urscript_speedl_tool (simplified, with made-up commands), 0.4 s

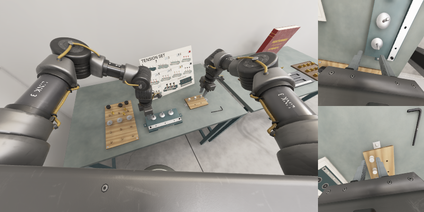R 326 588 544, 0 100 0, 30 0 -95, 29. L -71 579 353, 0 100 1, 30 1 -95, 50. Base. Camera 645, 0 81 59, 100 0 0

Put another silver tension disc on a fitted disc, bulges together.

right: speedl(in_tool([0.000, 0.000, 0.000, 0.00, 0.00, 0.00]), a=5)
right: rq_move(188)
left: speedl(in_tool([-0.186, -0.072, -0.018, 0.00, 0.00, 0.00]), a=5)
left: rq_move(140)
set_base([0.000, 0.000, 0.000])
